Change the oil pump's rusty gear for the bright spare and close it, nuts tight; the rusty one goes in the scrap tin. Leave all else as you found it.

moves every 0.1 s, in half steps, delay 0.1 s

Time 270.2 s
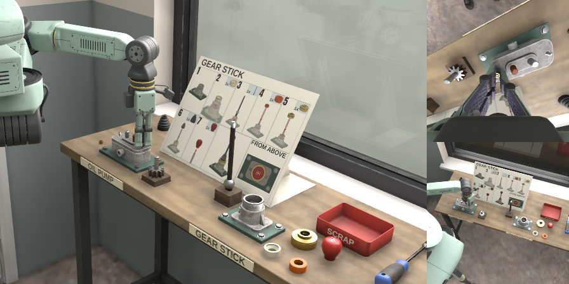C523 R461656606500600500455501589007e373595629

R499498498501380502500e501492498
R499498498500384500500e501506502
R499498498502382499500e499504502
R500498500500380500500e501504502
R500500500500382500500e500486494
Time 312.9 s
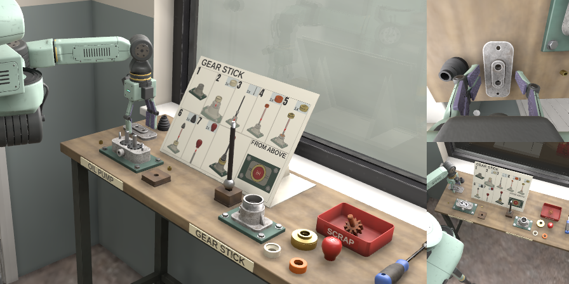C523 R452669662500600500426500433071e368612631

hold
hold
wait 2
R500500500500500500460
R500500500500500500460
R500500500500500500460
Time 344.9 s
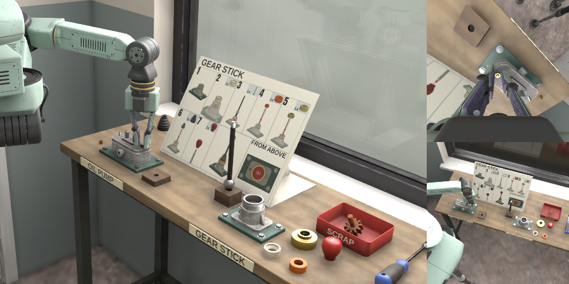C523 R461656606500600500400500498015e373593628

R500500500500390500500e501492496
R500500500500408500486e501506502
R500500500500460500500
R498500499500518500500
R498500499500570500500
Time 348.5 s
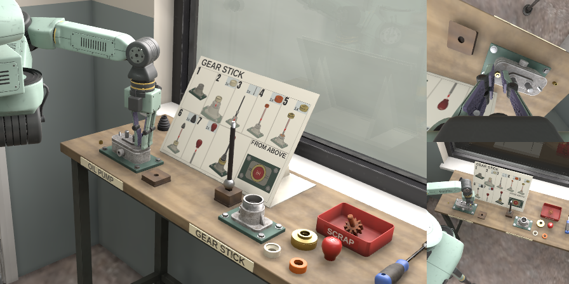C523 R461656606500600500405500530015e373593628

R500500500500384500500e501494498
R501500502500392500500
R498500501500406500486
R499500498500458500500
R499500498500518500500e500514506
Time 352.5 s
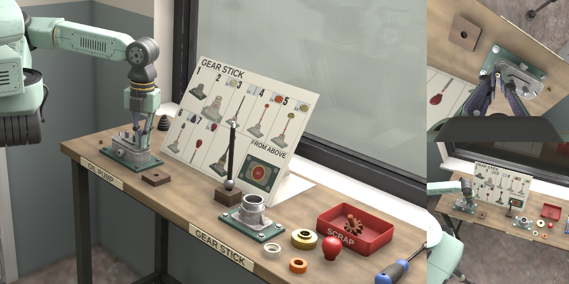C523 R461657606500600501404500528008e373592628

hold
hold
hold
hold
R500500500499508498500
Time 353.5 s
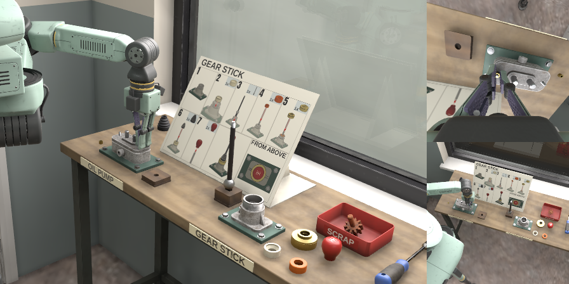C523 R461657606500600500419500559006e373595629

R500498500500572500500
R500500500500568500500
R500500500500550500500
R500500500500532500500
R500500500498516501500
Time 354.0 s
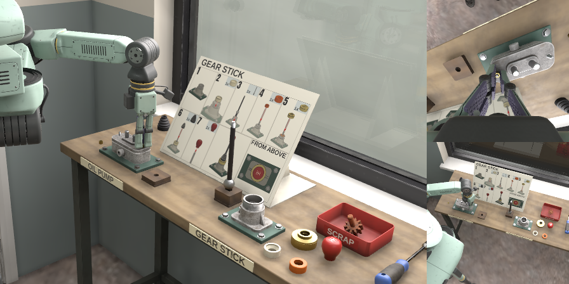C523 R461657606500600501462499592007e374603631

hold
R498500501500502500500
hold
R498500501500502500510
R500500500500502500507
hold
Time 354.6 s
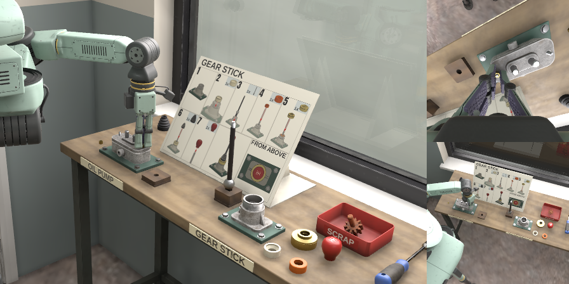C523 R461657606500600500466500594009e374603631

hold
hold
R498500501
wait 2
R500488500
R498476501500500500503
R490464509500502500500
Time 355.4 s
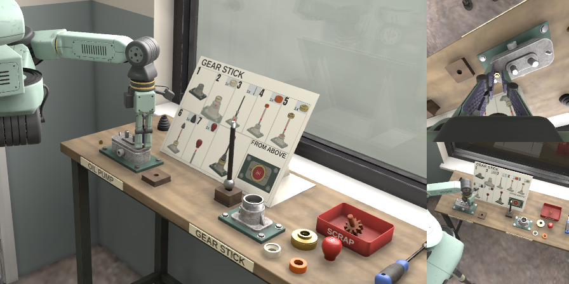C523 R461655606500600500467500594015e374603631

R477458521500504500500
R456470540500510500500
R436488557500516500500e423504473
R419500572500518500500e406500459
R412500581500520500500e405492449
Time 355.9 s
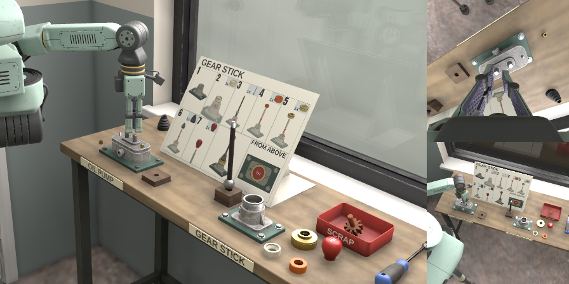C523 R452648615500600500474500596018e363602627

R411500579501522502500e417490448
R418502573501520502500
R432516560501516502500
R456530542501510502500
R476546524501506502500
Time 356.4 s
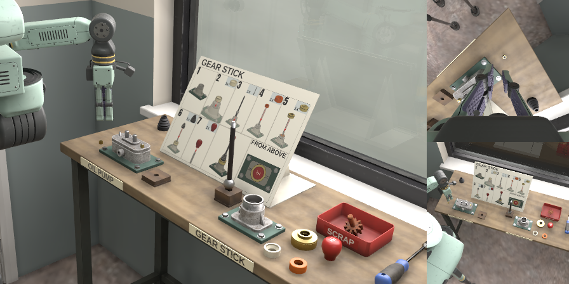C523 R429649635500600500491500600018e342604616

R492550507
R500540500
R500522500
R502510499
hold
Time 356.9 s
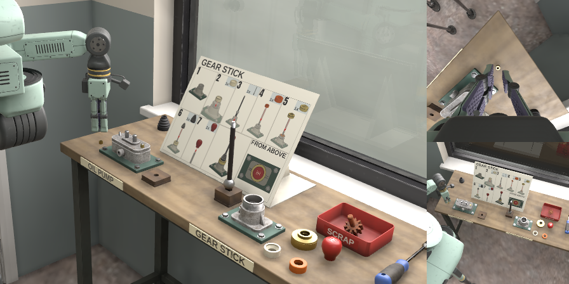C523 R426659638499600500494500600018e340609615

hold
hold
hold
R500510500
R500524500499498498500
R502536501
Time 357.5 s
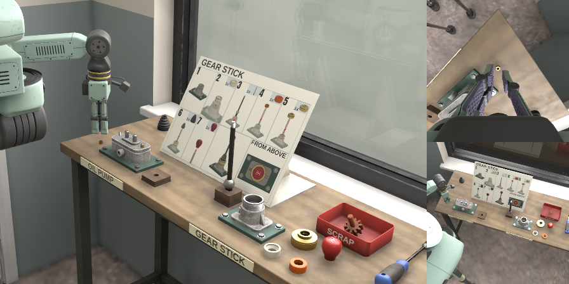C523 R426661638500600500494500600018e340610615

R502542501500498500500
R500534500
R500520500
R500508500
hold
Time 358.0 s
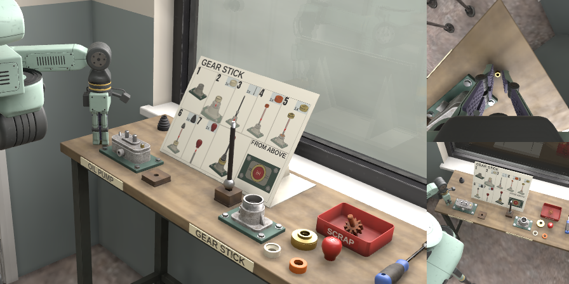C523 R427670638500600500492500600018e339614615

hold
hold
hold
R498500501
R498500501500500500482
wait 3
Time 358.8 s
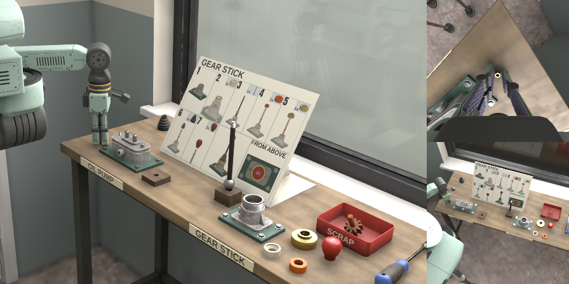C523 R426670638500600500492500600014e339615615

hold
hold
hold
hold
R500498500
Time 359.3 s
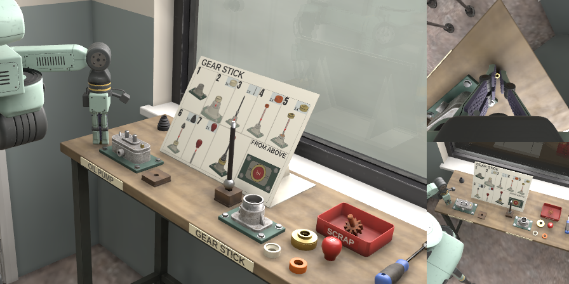C523 R426670638500600500492500600007e339615615

R500488500
R500472500
R500444500
R500422500
R501412498500504500500
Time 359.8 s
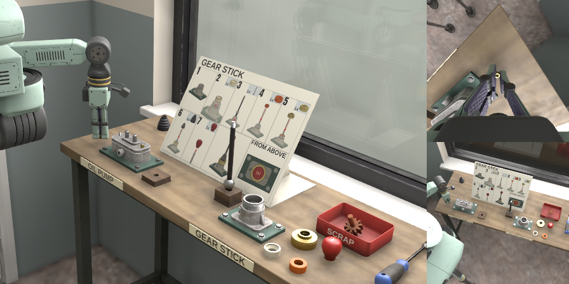C523 R426663638500600500492500600006e339611615

R507420494500512500500e511444495
R522446483500530500500e518444499
R538474472500552500500e527472513
R551490460500574500500
R556500456498584501500
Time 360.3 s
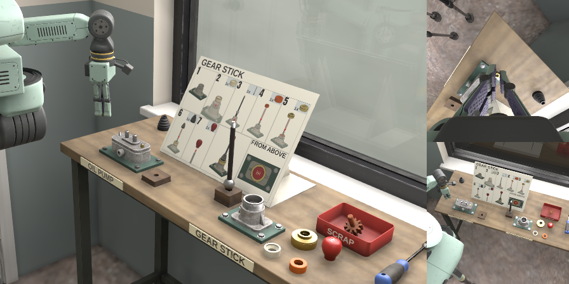C523 R431646634500600501516499599006e344599615

R552510459500578500500
R539520469500558500500
R522528483500534500500
R510534493500514500500
R503530497
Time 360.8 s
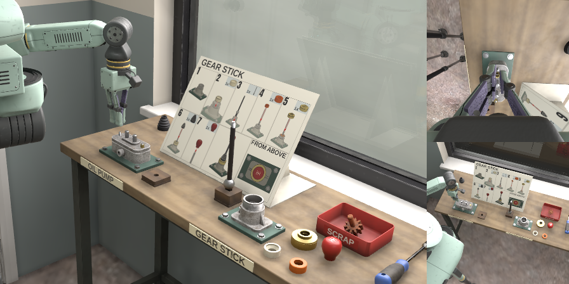C523 R442649625500600501568500573006e354604623

R500522500
R500518500499500498500
R500514500
R498508501
hold
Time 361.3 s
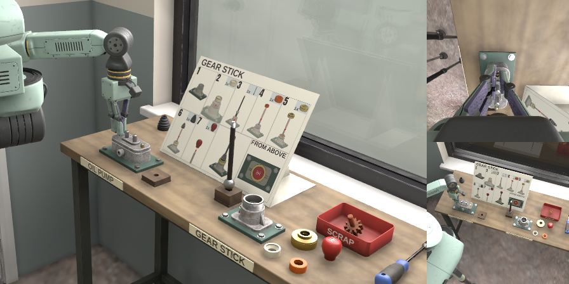C523 R443656625500600501570499572006e353607624

hold
R500502500498512501500
R500502500500532500500
R499502498500568500500e502506501
R499502498501600502500e502494499
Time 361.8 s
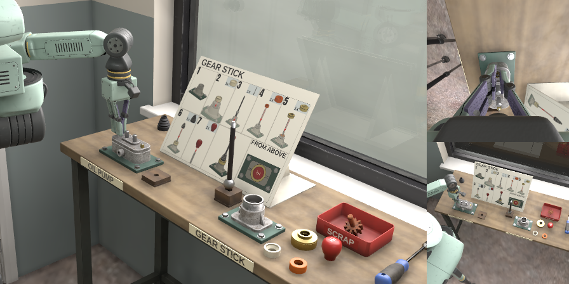C523 R443656625501600500577499563006e353609624

R499502498501614502500
R499502498501620502500e500496500
R499502498500618500500e499494498
R499500498500618500500e500500500
R498500499501618502500e499492498
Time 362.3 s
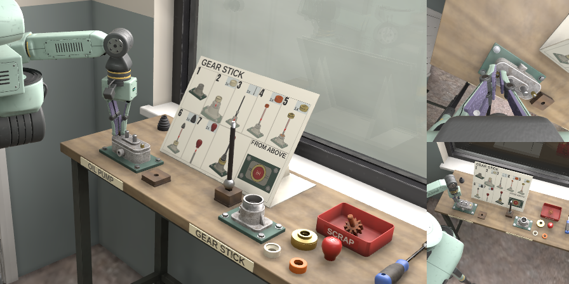C523 R443656624501600500594499466006e353608624

R498500499501618502500
R498500499501606502500
R498500501500590500510
R498500501500542500508
R499498502501490502500
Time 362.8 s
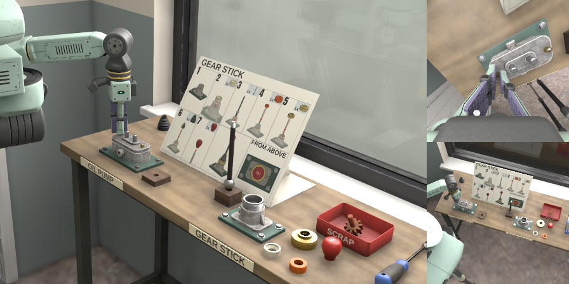C523 R443656624501600500521500402006e354612625

R499498502501436502500e498470494
R499498502500400500500
R499498502500384500500
R500500500500380500500
R502500499500380500500
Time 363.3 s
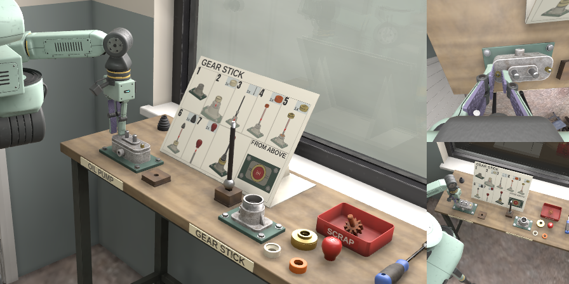C523 R442656625500600500572500431015e353606623

R500500500500384500500
R500500500500382500500
R500500500500380500500e499448482
R500500500500394500500
R501498502501412498486e497496497
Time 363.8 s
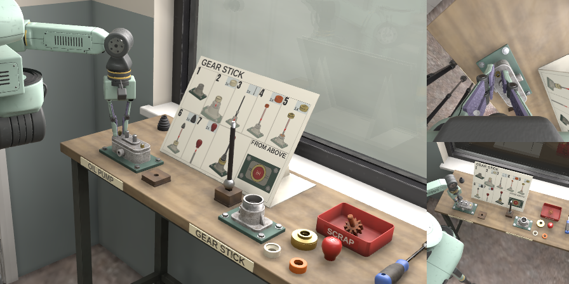C523 R443656624500600500594500534015e353594620

R501500502499460498500e497528509
R501500502500510500500
R502500499500564500500
R500500500500602500500
R499500498500618500500
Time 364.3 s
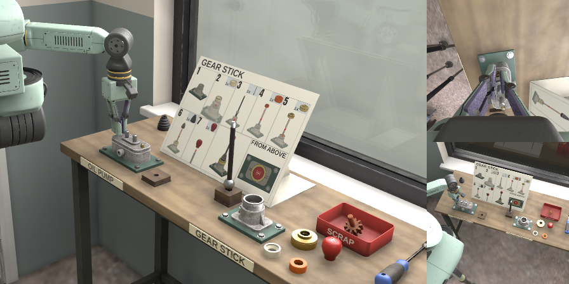C523 R443656625500600500586500551008e352597621

R499500498500618500500
R499500498500618500500
R499500498500620500500
R499500498501620502500e503508503
R498500499501616502500e499492498
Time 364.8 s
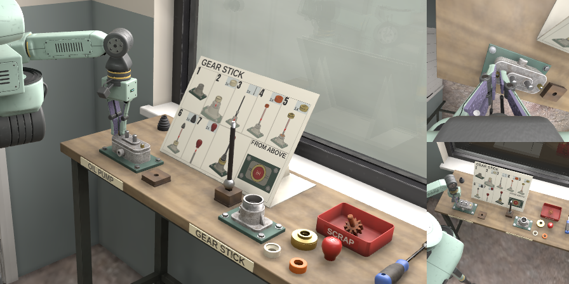C523 R443656624501600500584500445007e353609624

R498500499500606500500
R498500501500588500510
R498500501500540500507
R501500502500490500500
R501500502500438500500
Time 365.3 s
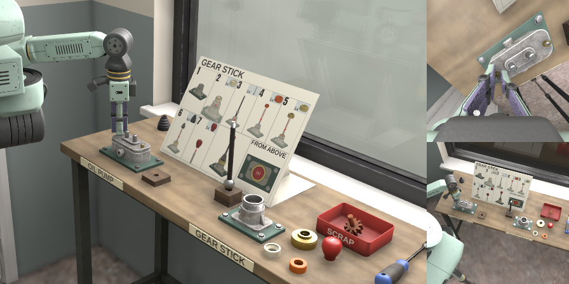C523 R442656624500600500518500402014e354611625

R500500500500400500500
R500500500500382500500e492456488
R500500500500382500500
R500498500500380500500
R500500500499382498500
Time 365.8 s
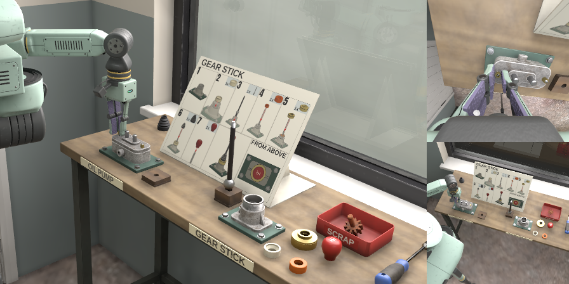C523 R443656625500600500586500449014e353602622

R501500502499382498500
R500500500500382500500
R500500500500390500500e502480493
R500498500500412500486e500500500
R500500500500458500500
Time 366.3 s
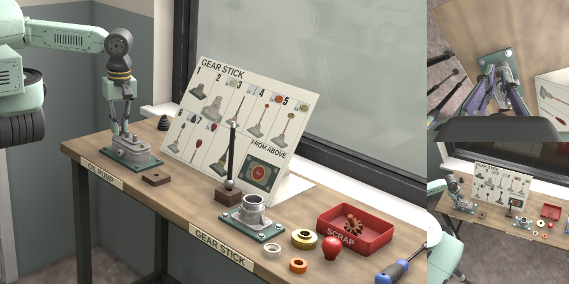C523 R443656625500600500586500552014e352593619

R501500502500510500500
R500500500500564500500
R500500500500602500500
R499500498500616500500
R499500498500618500500
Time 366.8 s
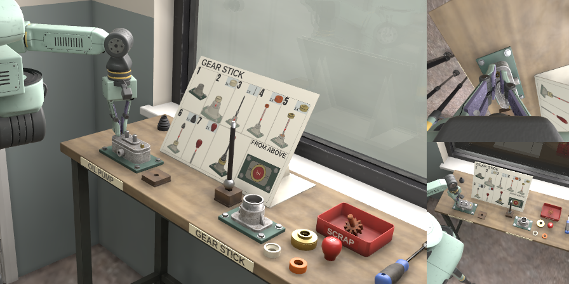C523 R443656625500600500595500531007e353599621

R499500498500618500500
R499500498500620500500
R498500499501622502500
R498500499501618502500
R498500501500608500500
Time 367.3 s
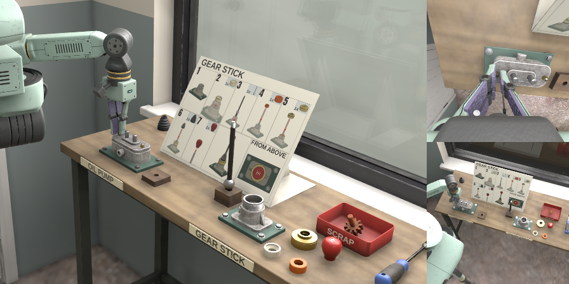C523 R443656624500600500570500429007e354610625

R498500501500592500500
R500500500500552500500
R500500500500520500500
hold
hold
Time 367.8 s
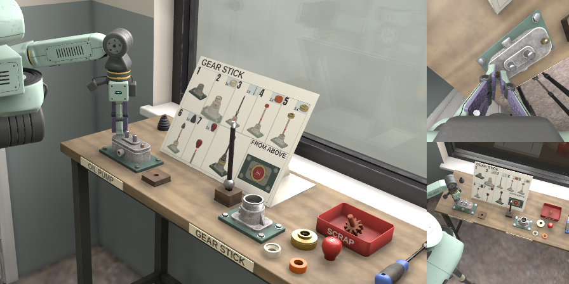C523 R443656624501600500512500401006e355616626

R498500501501486502510
R499500502501468502508
R499500502500432500500e494472493
R500500500499398498500
R499500498500386500500
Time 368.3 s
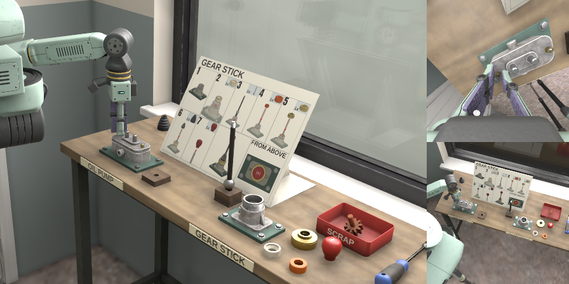C523 R442656625500600500538500407015e354613625

R500500500500384500500
R501498502500382500500
R500498500499382498500
R500500500499380498500
R500500500500384500500
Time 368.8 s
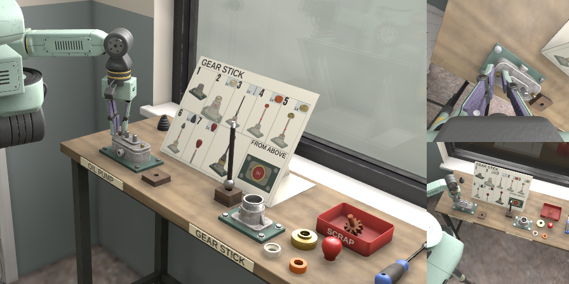C523 R442656625500600500600500492015e353603623

R500500500500392500500
R500500500500412500485e498462486
R500500500500460500500
R502498501500514500500
R502500501499564498500
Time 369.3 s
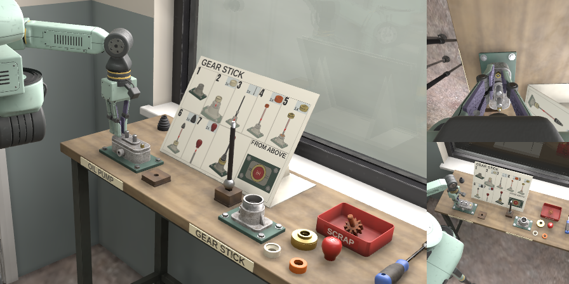C523 R442656625500600500574500567015e352594620

R502500499500600500500
R499500498500616500500
R499500498500620500500
R500502500501618502500
R499502498501618502500
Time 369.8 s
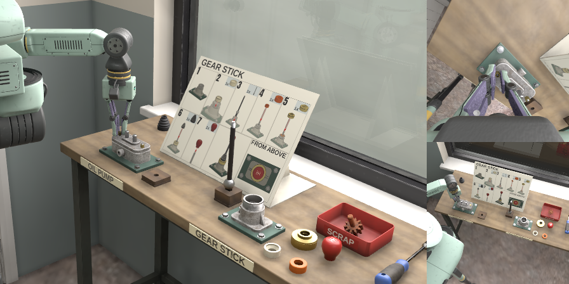C523 R443656625501600500599499486009e353604623

R499502498500620500500
R499502498500616500500
R498500499500608500500
R498500501500592500510
R498500501500542500506
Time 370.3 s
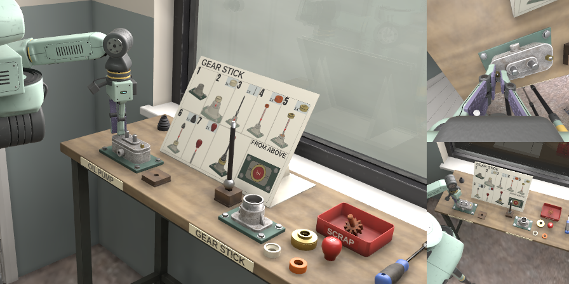C523 R443656624500600500534500406008e354614625

R501500502500488500500e499488498
R501502502500438500500
R500500500500400500500
R499500498500384500500
R500500500500382500500
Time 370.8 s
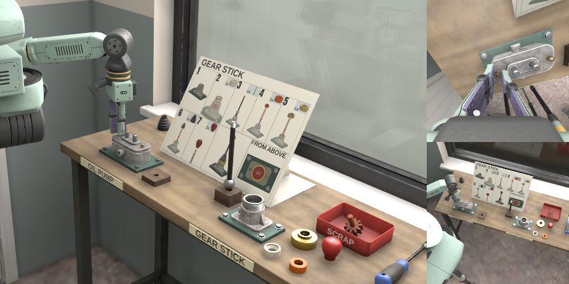C523 R442656625500600500554500416014e354612625

R501500502500380500500
R500500500500382500500
R500500500499382498500
R500500500499384498500
R500498500500394500500e495454485
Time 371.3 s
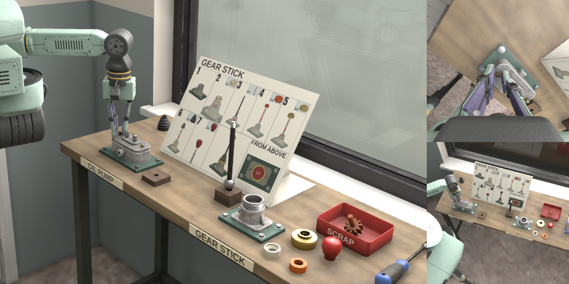C523 R443656625500600500599500512014e352602622

R500498500500414500486
R500500500500460500500
R501500502499512498500
R501500502500562500500
R500500500500600500500
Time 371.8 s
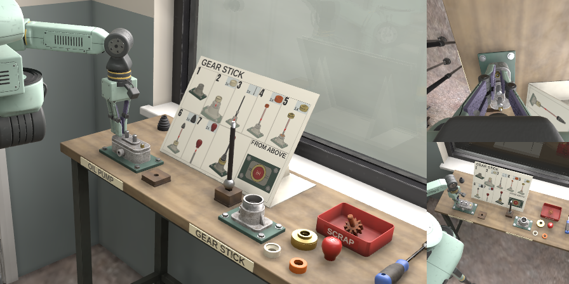C523 R443656625500600500579500561009e352596620

R499500498500616500500
R499500498500618500500
R499500498500618500500
R499500498501618502500
R499500498501618502500
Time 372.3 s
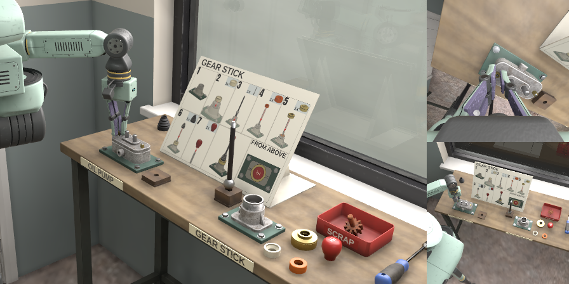C523 R443656625501600500593500463008e353607624

R498500499500616500500
R498500499500608500500
R498500501500590500510
R498500501500540500507
R499500502500490500500
